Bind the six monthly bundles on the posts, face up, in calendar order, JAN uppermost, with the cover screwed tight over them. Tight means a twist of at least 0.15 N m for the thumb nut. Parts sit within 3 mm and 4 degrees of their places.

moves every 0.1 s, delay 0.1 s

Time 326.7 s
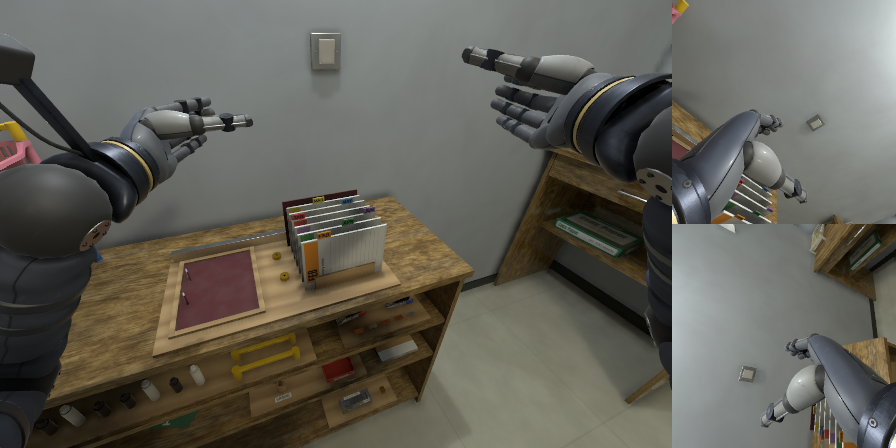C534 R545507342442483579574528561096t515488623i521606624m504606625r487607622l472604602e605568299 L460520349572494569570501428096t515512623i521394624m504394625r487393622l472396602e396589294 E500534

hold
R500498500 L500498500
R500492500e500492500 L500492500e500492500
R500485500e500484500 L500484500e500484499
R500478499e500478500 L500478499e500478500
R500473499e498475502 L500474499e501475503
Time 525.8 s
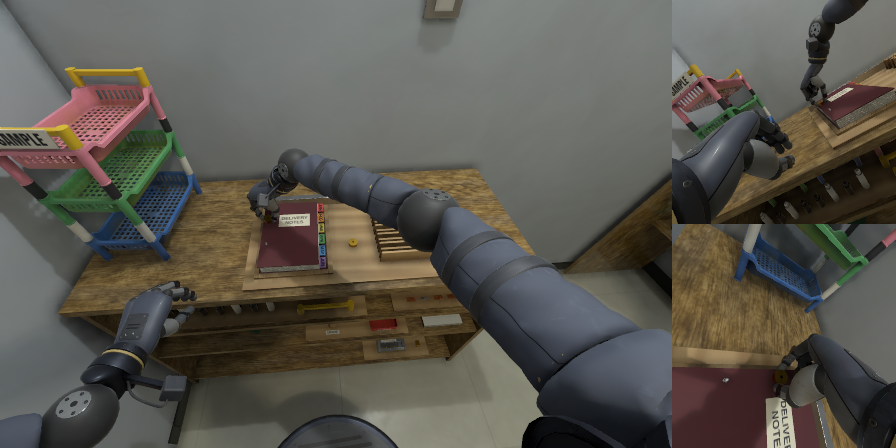C549 R452637379500600500409500542010t515529624i516563625m507545570r490542561l478540555e534576320 L426627311507582557507556418008t515465624i521442626m504442625r488441622l472439609e363572219 E492548

Rt502497500i498503500
Rt501495500i499505500
Rt498497500i502503500
Rt492499500i507501500
Rt487504500i512496500
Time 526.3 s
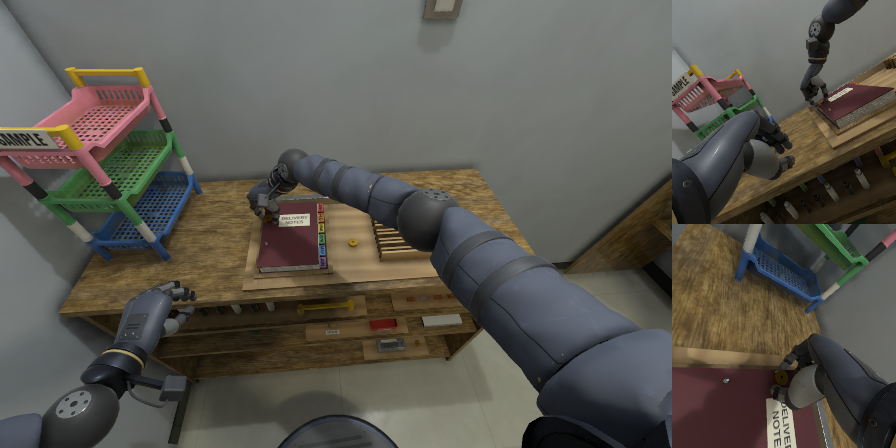C549 R452637379500600500409500542017t513525624i518567626m507545570r490542561l478540555e534576321 L426627311507582557507556418008t515465624i521442626m504442625r488441622l472439609e363572219 E492548

Rt486507500i513493500
Rt492508499i508493499
Rt501510499i500490498
Rt509514498i494487496
Rt512515498i493485496
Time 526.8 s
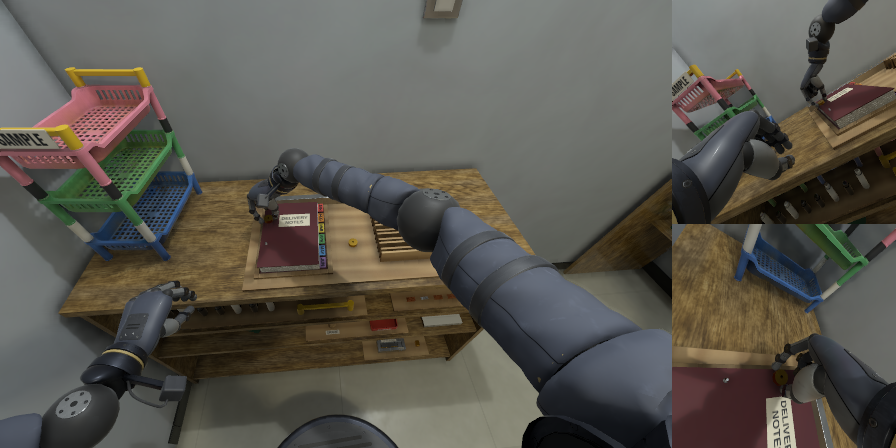C549 R452637379500600500409501542002t502534624i529557625m507545570r490542561l478540555e534576321 L426627311507582557507556418008t515465624i521442626m504442625r488441622l472439609e363572219 E492548

Rt513510499i494490497
Ri494490496
Rt513510497
Rt513512496i494489494
Rt513513495i494489494
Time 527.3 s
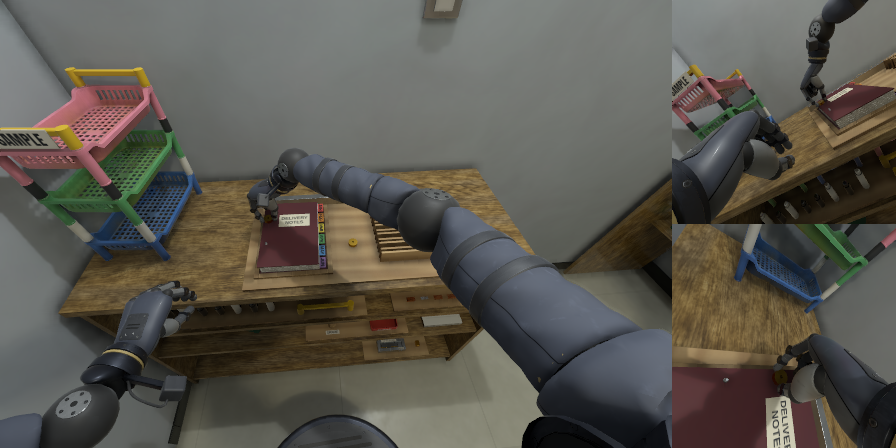C549 R452637379500600500409500542006t506531625i525559625m507545570r490542561l478540555e534576321 L426627311507582557507556418008t515465624i521442626m504442625r488441622l472439609e363572219 E492548

Ri494488494
Rt511515495i495487495
Rt510516495
hold
Rt502499499i499502500
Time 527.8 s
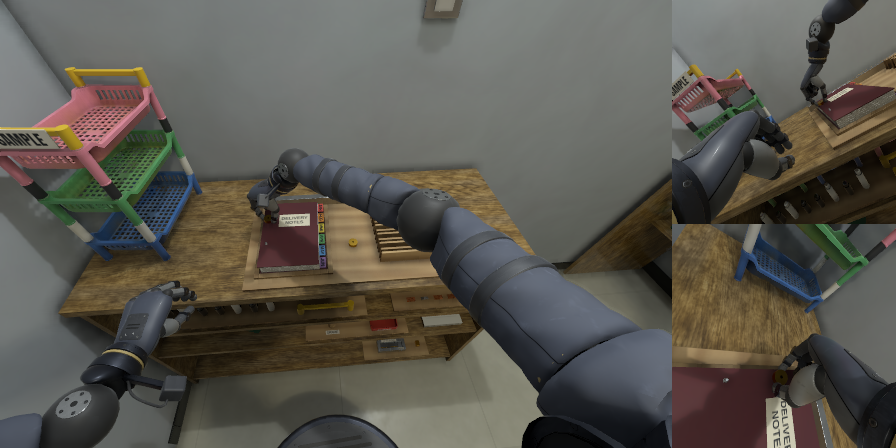C549 R452637379500600500409500542010t516529624i516563625m507545570r490542561l478540555e534576320 L426627311507582557507556418008t515465624i521442626m504442625r488441622l472439609e363572219 E492548

Rt500495499i499505500
Rt499495500i500504500
Rt495498500i505502500
Rt489502500i511498500
Rt485506500i513495500
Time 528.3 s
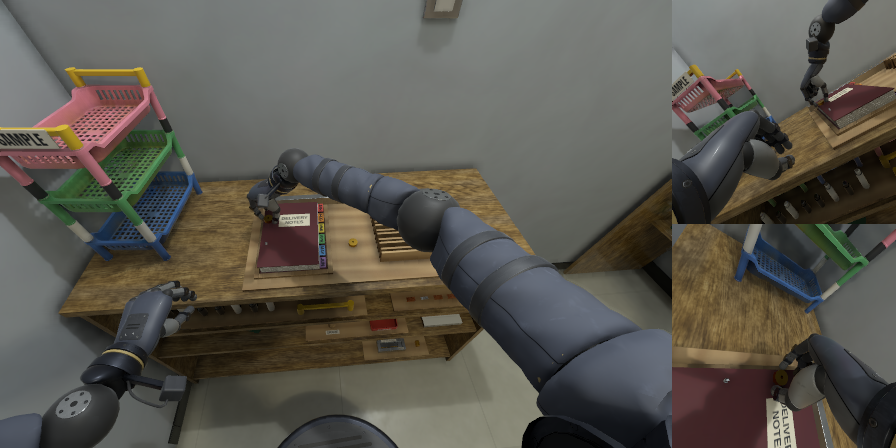C549 R452637379500600500409500542016t511525624i521567625m507545570r490542561l478540555e534576321 L426627311507582557507556418008t515465624i521442626m504442625r488441622l472439609e363572219 E492548

Rt488508500i510493500
Rt497509500i503491499
Rt506512499i496488497
Rt511515497i492485495
Rt513510499i493489497
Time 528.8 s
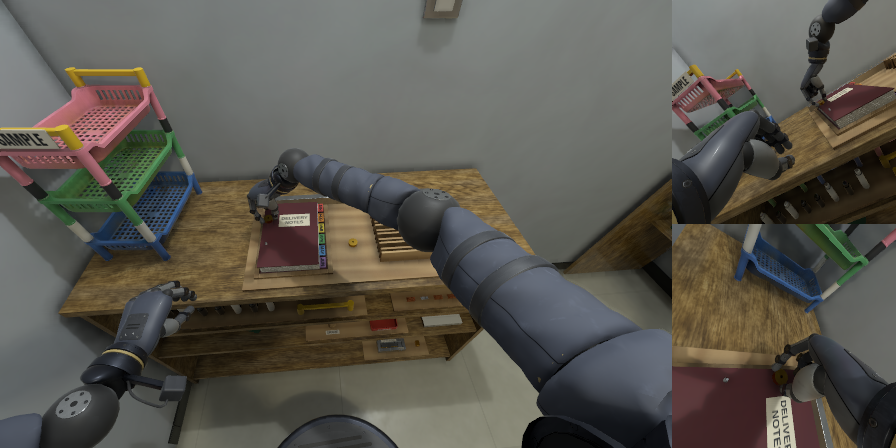C549 R452637379500600500409501542002t502534624i528557625m507545570r490542561l478540555e534576321 L426627311507582557507556418008t515465624i521442626m504442625r488441622l472439609e363572219 E492548

Ri494490496
Rt513510498
Rt513512497i495489495
Rt513513496i495489495
Rt512514495i494488495
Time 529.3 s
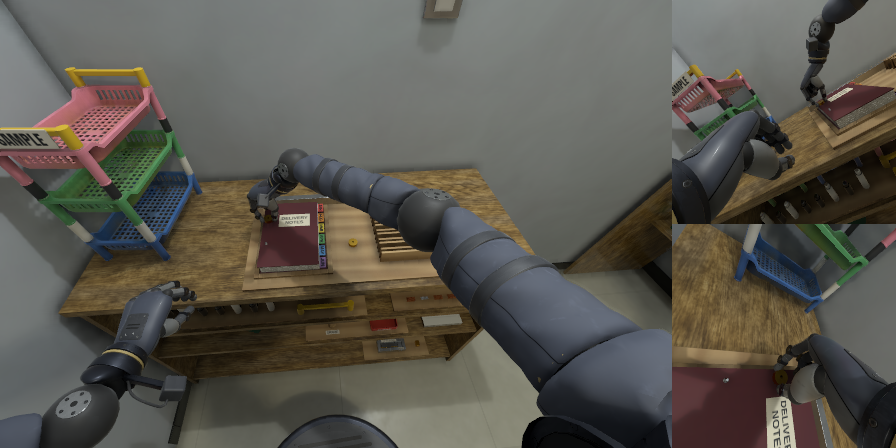C549 R452637379500600500409500542008t509530625i523561626m507545570r490542561l478540555e534576321 L426627311507582557507556418008t515465624i521442626m504442625r488441622l472439609e363572219 E492548

Rt512515495
Rt510516494i496486494
Ri498485495
Rt503500499i497501499
Rt501497500i499504500
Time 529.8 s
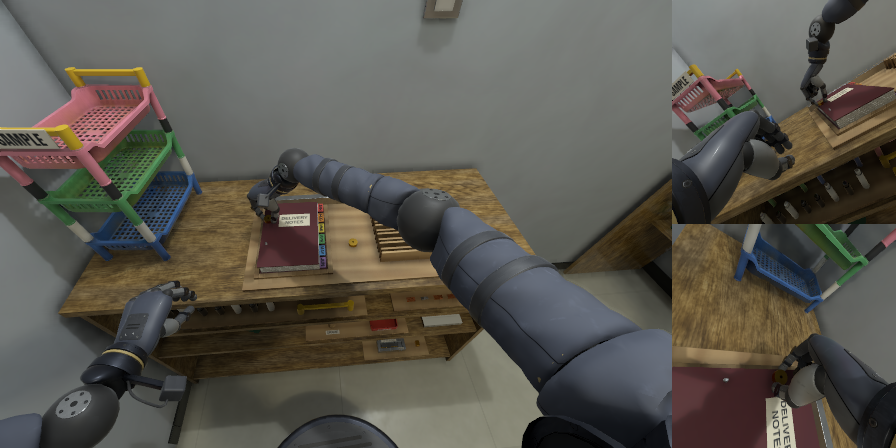C549 R452637379500600500409500542011t516529624i516563626m507545570r490542561l478540555e534576320 L426627311507582557507556418008t515465624i521442626m504442625r488441622l472439609e363572219 E492548

Rt500496500i499505500
Rt497497500i503503500
Rt491500500i508500500
Rt486504500i513496500
Rt487507500i513493500
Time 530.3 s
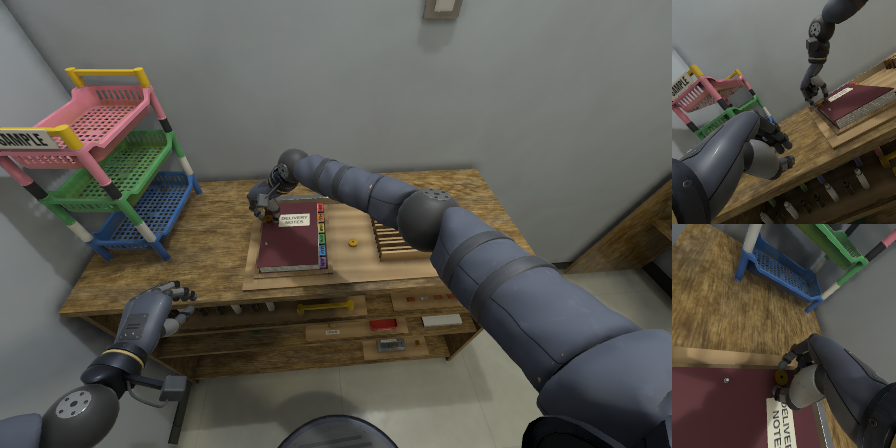C549 R452637379500600500409500542015t507526624i524566626m507545570r490542561l478540555e534576321 L426627311507582557507556418008t515465624i521442626m504442625r488441622l472439609e363572219 E492548

Rt494508499i507492499
Rt503511499i498489498
Rt510514498i493486496
Rt511515498i492486496
Rt512510499i494490497
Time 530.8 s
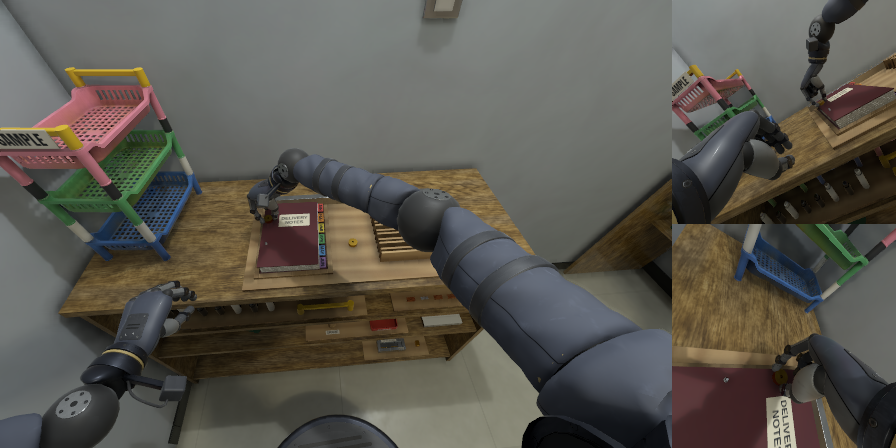C549 R452637379500600500409500542002t503534624i528556625m507545570r490542561l478540555e534576321 L426627311507582557507556418008t515465624i521442626m504442625r488441622l472439609e363572219 E492548

Rt512510498i494490496
Rt513511497
Rt513512496i495489494
Rt512514495i494489494
Rt511515495
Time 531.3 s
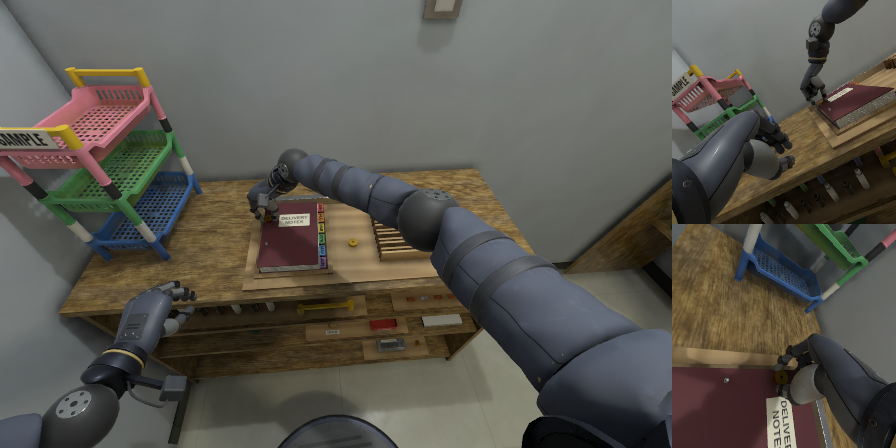C549 R452637379500600500409500542008t510530625i522561625m507545570r490542561l478540555e534576321 L426627311507582557507556418008t515465624i521442626m504442625r488441622l472439609e363572219 E492548

Rt510516495i495487495
Ri497486495
Rt506517494
Rt500498499i498503500
Rt498495499i499506500
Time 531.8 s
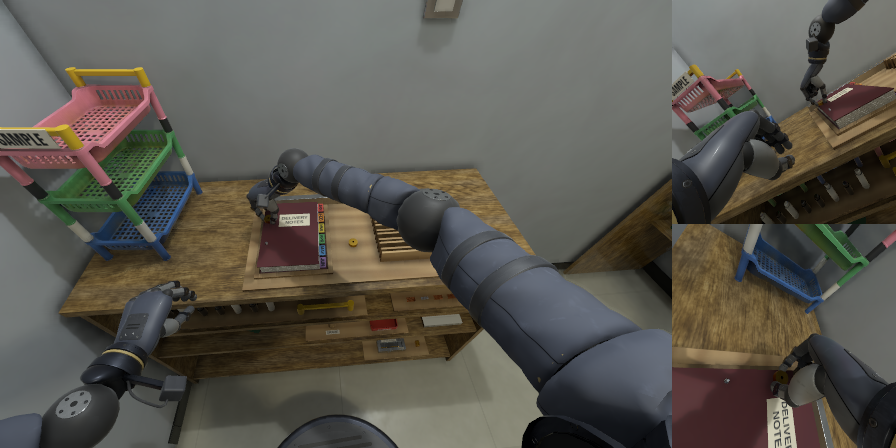C549 R452637379500600500409500542010t518529624i516563625m507545570r490542561l478540555e534576321 L426627311507582557507556418008t515465624i521442626m504442625r488441622l472439609e363572219 E492548

Rt496495500i501505500
Rt492498500i506502500
Rt488502500i512498500
Rt486506500i513494500
Rt490508500i509493500
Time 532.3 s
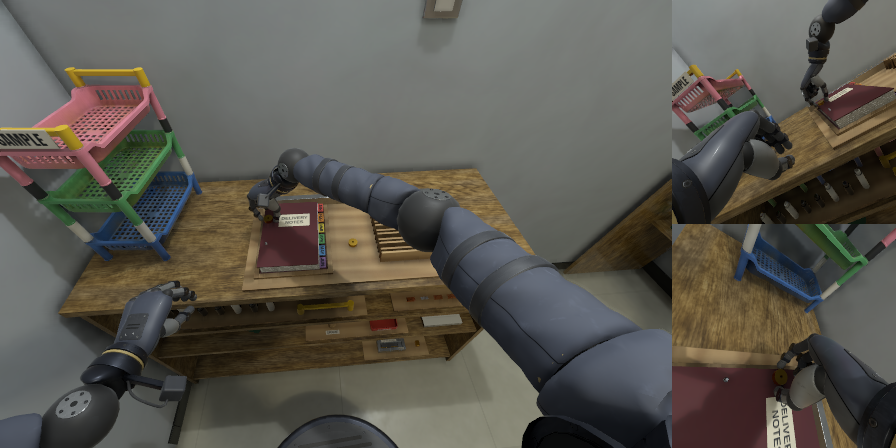C549 R452637379500600500409500542013t504527624i527565625m507545570r490542561l478540555e534576321 L426627311507582557507556418008t515465624i521442626m504442625r488441622l472439609e363572219 E492548

Rt499510500i501490499
Rt508513499i495487497
Rt511515497i492485495
Rt513510498i494489496
hold
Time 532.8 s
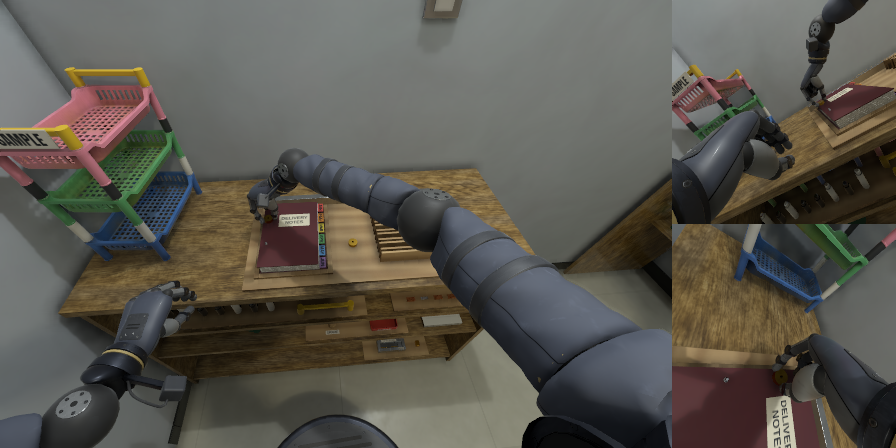C549 R452637379500600500409500542002t503534624i527557625m507545570r490542561l478540555e534576321 L426627311507582557507556418008t515465624i521442626m504442625r488441622l472439609e363572219 E492548

Rt513510498i495489496
Rt513511497i494489495
Rt513512496i493489494
Rt514513495
Ri495487494
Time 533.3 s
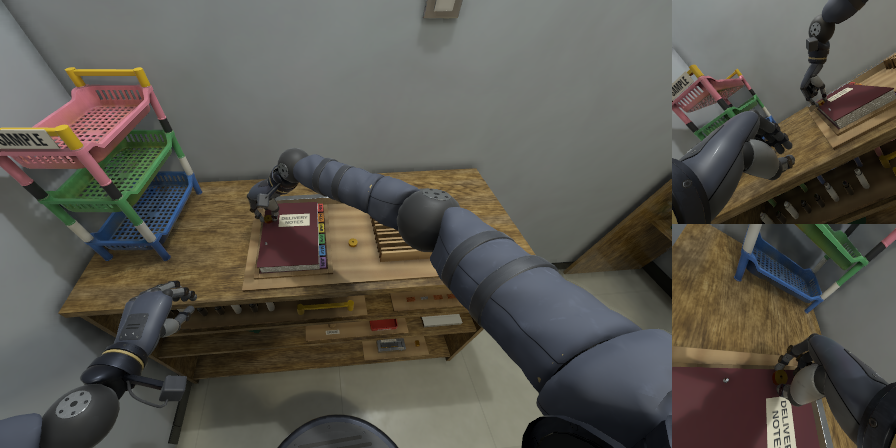C549 R452637379500600500409500542008t508530624i522561625m507545570r490542561l478540555e534576320 L426627311507582557507556418008t515465624i521442626m504442625r488441622l472439609e363572219 E492548

Rt512515495i496486495
Rt510516495
Rt503499500i497501500
Rt501496500i499504500
Ri500505500
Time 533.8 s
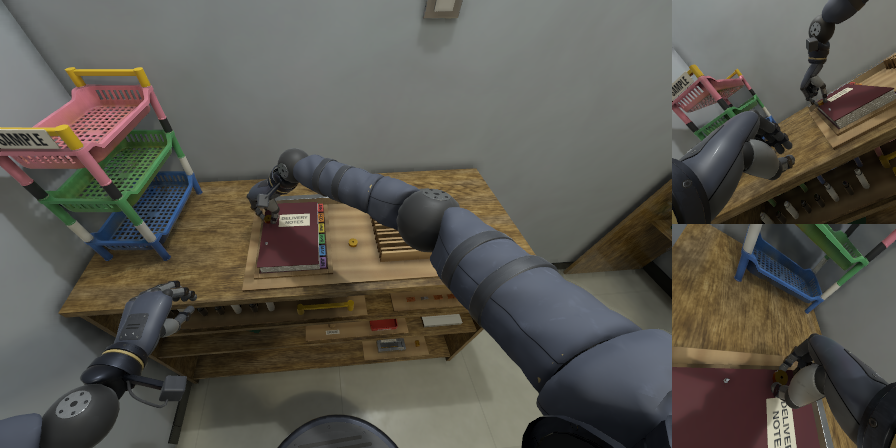C549 R452637379500600500409500542013t516527624i515565625m507545570r490542561l478540555e534576321 L426627311507582557507556418008t515465624i521442626m504442625r488441622l472439609e363572219 E492548

Rt496497500i504503500
Rt490501500i510499500
Rt486505500i514495500
Rt487507500i512493500
Rt495509499i505492499
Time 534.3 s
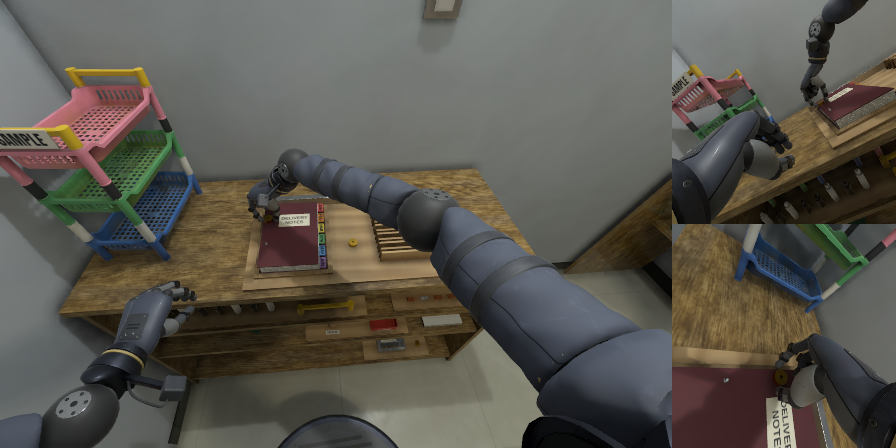C549 R452637379500600500409500542009t500530624i531562626m507545570r490542561l478540555e534576321 L426627311507582557507556418008t515465624i521442626m504442625r488441622l472439609e363572219 E492548

Rt505512499i497488498
Rt511515498i492485496
Rt513510499
Ri494490496
Rt513509498i494490495
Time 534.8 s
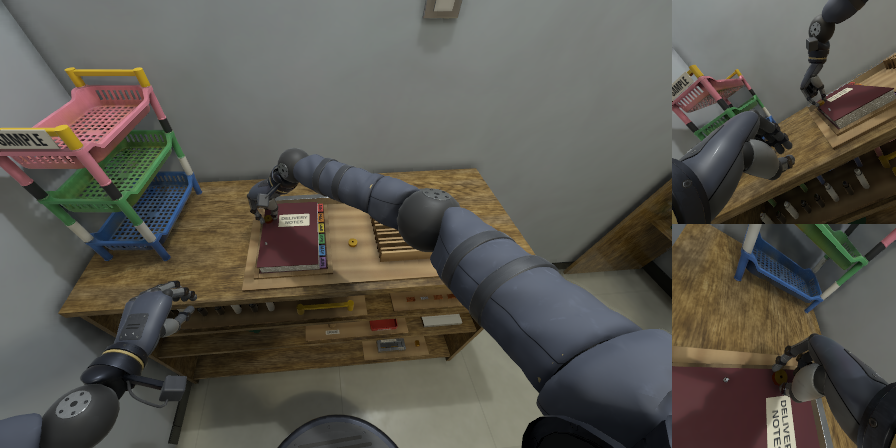C549 R452637379500600500409500542002t503534624i528557625m507545570r490542561l478540555e534576321 L426627311507582557507556418008t515465624i521442626m504442625r488441622l472439609e363572219 E492548

Rt513510497i494490495
Rt513512496i494489495
Rt513513496i494488495
Rt513514495
Ri495487495
